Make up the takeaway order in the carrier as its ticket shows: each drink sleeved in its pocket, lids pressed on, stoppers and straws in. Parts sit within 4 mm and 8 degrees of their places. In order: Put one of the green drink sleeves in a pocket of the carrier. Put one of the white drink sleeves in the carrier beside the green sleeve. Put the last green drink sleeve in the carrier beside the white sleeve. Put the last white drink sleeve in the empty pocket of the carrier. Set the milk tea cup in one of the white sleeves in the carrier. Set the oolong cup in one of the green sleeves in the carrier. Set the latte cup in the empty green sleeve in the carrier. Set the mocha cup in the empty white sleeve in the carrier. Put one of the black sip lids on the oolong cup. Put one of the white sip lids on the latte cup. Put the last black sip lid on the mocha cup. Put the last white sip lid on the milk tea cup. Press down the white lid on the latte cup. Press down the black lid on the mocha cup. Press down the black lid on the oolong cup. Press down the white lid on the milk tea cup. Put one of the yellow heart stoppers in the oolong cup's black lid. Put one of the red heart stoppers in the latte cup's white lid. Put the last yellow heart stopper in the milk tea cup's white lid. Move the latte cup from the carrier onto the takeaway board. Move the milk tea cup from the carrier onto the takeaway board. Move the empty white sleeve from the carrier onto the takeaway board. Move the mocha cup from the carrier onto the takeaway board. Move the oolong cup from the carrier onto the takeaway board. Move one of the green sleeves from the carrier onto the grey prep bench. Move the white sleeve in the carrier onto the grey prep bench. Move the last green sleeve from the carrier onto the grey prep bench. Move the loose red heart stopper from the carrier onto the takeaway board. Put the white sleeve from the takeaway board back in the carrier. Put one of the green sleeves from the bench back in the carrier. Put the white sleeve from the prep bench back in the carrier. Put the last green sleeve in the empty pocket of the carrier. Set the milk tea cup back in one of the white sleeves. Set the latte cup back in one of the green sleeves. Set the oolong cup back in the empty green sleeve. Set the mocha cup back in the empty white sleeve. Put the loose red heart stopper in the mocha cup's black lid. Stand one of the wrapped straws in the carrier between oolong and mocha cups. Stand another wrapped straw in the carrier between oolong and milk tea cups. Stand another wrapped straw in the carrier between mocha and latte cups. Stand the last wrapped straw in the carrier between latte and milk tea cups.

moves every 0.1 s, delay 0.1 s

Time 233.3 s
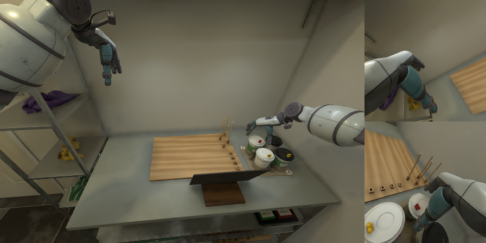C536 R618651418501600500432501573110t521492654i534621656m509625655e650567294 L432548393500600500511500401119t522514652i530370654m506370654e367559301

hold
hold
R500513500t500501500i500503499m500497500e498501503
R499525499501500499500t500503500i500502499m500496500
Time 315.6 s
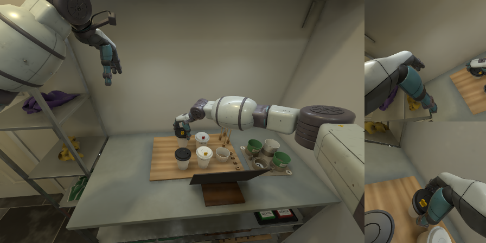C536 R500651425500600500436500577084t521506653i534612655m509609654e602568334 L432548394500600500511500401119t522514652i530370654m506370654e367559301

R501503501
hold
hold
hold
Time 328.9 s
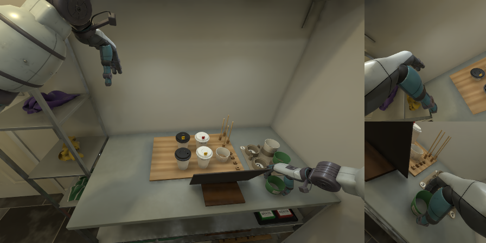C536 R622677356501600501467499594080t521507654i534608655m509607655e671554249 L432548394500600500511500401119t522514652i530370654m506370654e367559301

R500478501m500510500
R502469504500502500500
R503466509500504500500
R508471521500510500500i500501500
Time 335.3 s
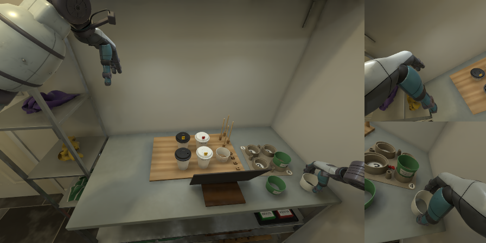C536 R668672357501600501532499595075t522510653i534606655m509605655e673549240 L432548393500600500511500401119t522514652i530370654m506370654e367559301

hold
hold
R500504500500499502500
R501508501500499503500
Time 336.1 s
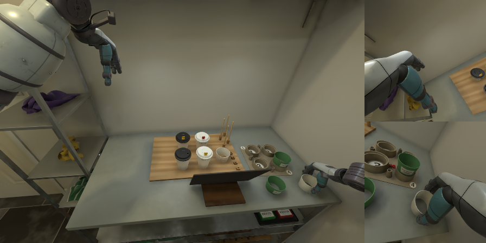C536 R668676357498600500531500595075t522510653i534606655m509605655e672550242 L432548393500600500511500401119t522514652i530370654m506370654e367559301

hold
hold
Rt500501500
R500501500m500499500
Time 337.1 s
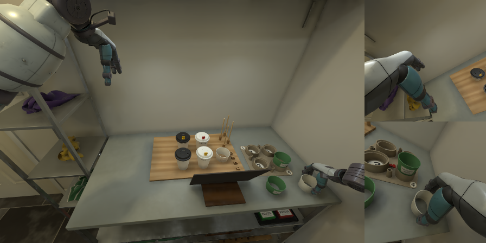C536 R668676357498600501532500595078t522508654i534608655m509606655e672551242 L432548393500600500511500401119t522514652i530370654m506370654e367559301

R500491500t500490500i500510500m500511500
R500481500t500491500i500509500m500511500
R499470502
R496465505500498500500
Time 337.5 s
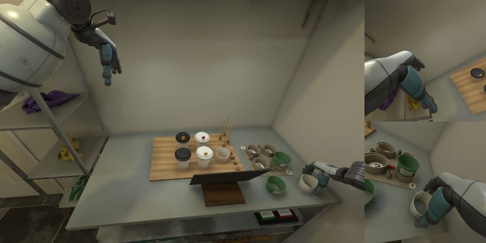C536 R668672357499600501531500595099t521498654i534618655m510617655e673549240 L432548393500600500511500401119t522514652i530370654m506370654e367559301

R489468515500494500500
R482475527500490500500
R477482537499487499500
R474488541499485499500
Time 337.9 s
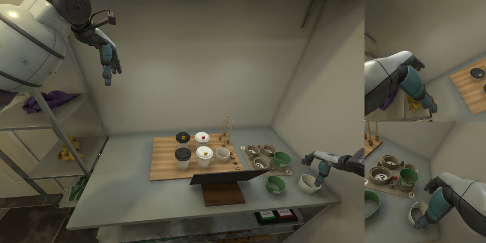C536 R664659364499600501523500597104t521496654i534620655m510620655e673548239 L432548393500600500511500401119t522514652i530370654m506370654e367559301

R472492543500484499500
R473494541501485499500
R476498535501487500500e492508533
R481503528500489500500
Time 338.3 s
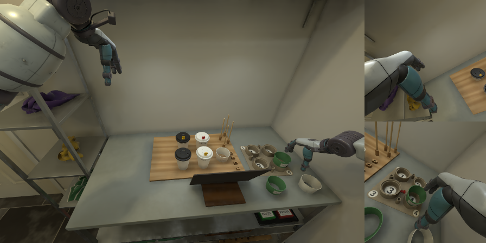C536 R652654381500600500501500600104t521496654i534620655m510620655e670553252 L432548393500600500511500401119t522514652i530370654m506370654e367559301

R488506519501493499500
R494513508500497499500
R499507503
hold
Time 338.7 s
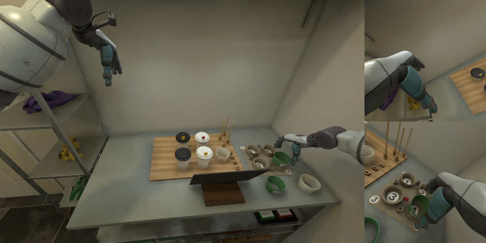C536 R646658390501600500489500599104t521496654i534620655m510620655e668556262 L432549394500600500511500401119t522514652i530370654m506370654e367559301

hold
hold
hold
R500501500
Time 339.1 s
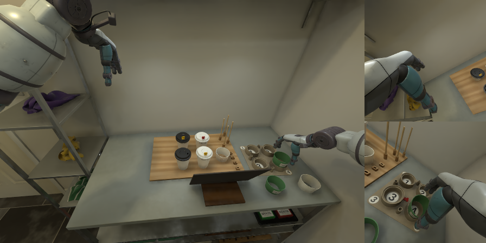C536 R646658391501600500489500599104t521496654i534620655m510620655e667556263 L432548394500600500511500401119t522514652i530370654m506370654e367559301

hold
hold
R500513500t500502500i500498500m500497500
R501524501501499500500t500506500i500494500m500494500
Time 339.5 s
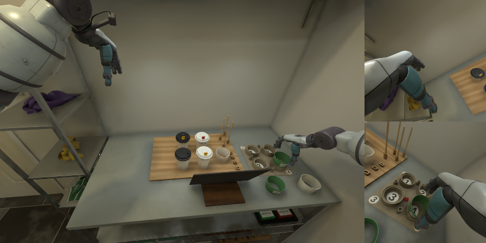C536 R646658391501600500489500599104t521496654i534620655m510620655e667556263 L432548394500600500511500401119t522514652i530370654m506370654e367559301

R501524501t500509500i500491500m500491500
R501515501t500510500i500490500m500490500
R500507501t500499500i500501500m499500500
R500502500t500503500i499499500m500498500
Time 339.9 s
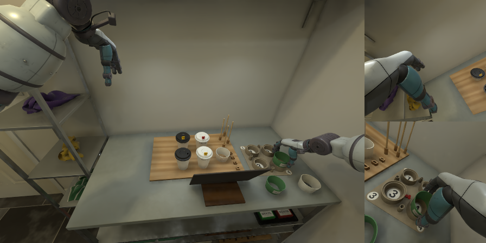C536 R646667391501600501488499599086t522505654i534611655m509611655e666558265 L432548394500600500511500401119t522514652i530370654m506370654e367559301

Rt500501500i500499500m500497500
hold
Rt500503500i500497500m500497500
Ri500497500
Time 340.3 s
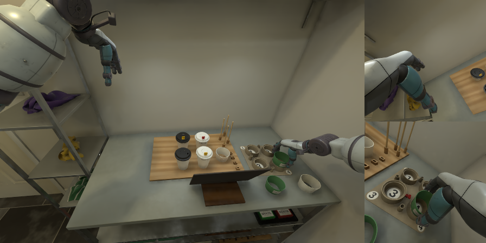C536 R647668391501600501489499599082t522507654i534610655m509608655e666559266 L432548394500600500511500401119t522514652i530370654m506370654e367559301

hold
R500498500t499500500i500501500m500498500
R500491500t500504500i500499500m500496499
R500484498t500508500i500497500m500495499
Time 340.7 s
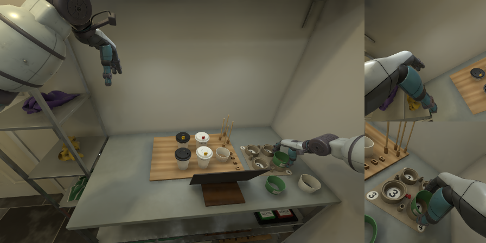C536 R646668391501600501489499599078t522509654i534608655m509607655e666559266 L432548394500600500511500401119t522514652i530370654m506370654e367559301

R499482489m500495499
R499485478t500508500i500497500m500494500
R499490463i500497500
R499494451t500506500
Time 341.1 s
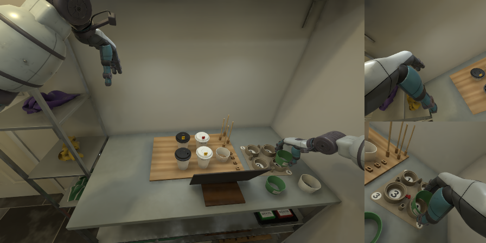C536 R646661386501600501489499599074t522511654i534606655m509605654e668556259 L432548394500600500511500401119t522514652i530370654m506370654e367559301

R498497445t500504500i500499500m500496500
R498499445t499502500m500497500
R498505451499501501500t499501500i500501500m500498500
R498512459t499500500e503493472
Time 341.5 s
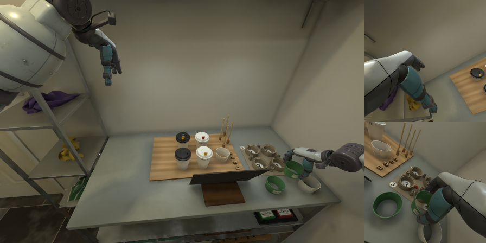C536 R646659364502600502489498599072t522511654i534605655m509603655e672549241 L432548394500600500511500401119t522514652i530370654m506370654e367559301

R498522474m500499500
R500528488i500501500
R500529495t500500499
R500520500
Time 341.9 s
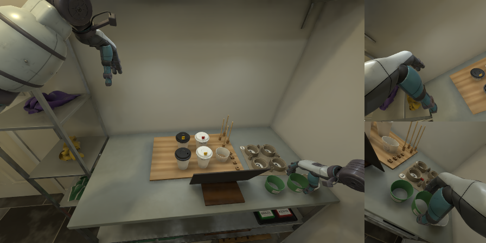C536 R645668353501600501489499599074t521510654i534606655m509603655e673548236 L431549395500600500511500401119t522514652i530370654m506370654e367560302

R500510500
Rm500500499
hold
R500499500i500501500
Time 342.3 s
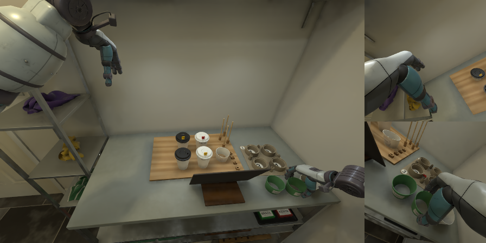C536 R645673352501600501489499599075t521509653i534606655m509604655e673549238 L431549394500600500511500401119t522514652i530370654m506370654e367559301

hold
hold
hold
R500504501500500501500
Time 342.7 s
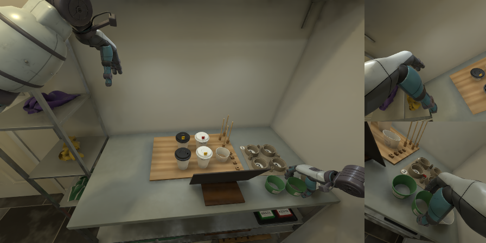C536 R645673352501600501489499599076t521510653i534607655m509604654e673549238 L431549394500600500511500401119t522514652i530370654m506370654e367559301

R500509501501500502500
R500510501
R500507501500500501500
hold
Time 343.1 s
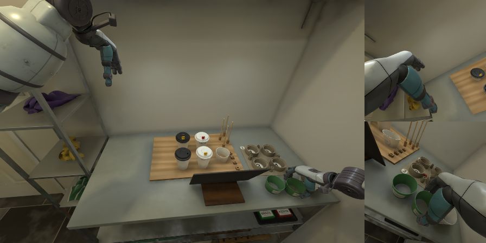C536 R645676353499600501489498599076t521509653i534607655m509604654e673550240 L431549394500600500511500401119t522514652i530370654m506370654e367559301

hold
hold
hold
R500501500t500500501
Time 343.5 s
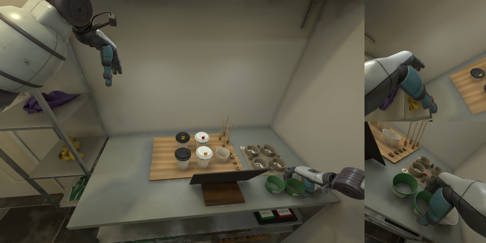C536 R645677353499600501489499599076t521509653i534607655m509604654e672550241 L431549394500600500511500401119t522514652i530370654m506370654e367559301

Rt500499500m500501500
R500501500i500501500
Rt500499499i500502500m500502500
Rt500499500i500502500
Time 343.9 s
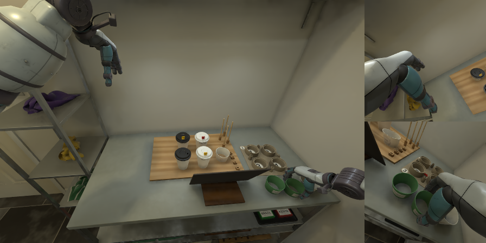C536 R645677353499600501489499599077t521508653i534607655m509605654e672550241 L431549394500600500511500401119t522514652i530370654m506370654e367559301

Rt500497500i500504500m500503500
R500498500t500493500i500507500m500508500
R500489500t500491500i500510500m500511500
R500480500i500508499m500509500
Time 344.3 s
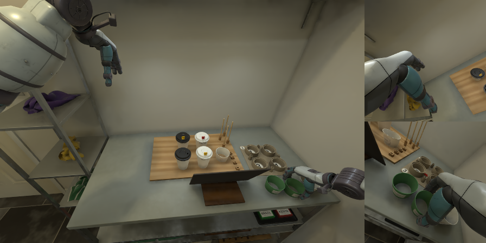C536 R645677353499600501489499599085t521505653i534612655m509609654e672550241 L431549394500600500511500401119t522514652i530370654m506370654e367559301

R500475500
R500477499i500500499
R499487500i500499500
R500496500
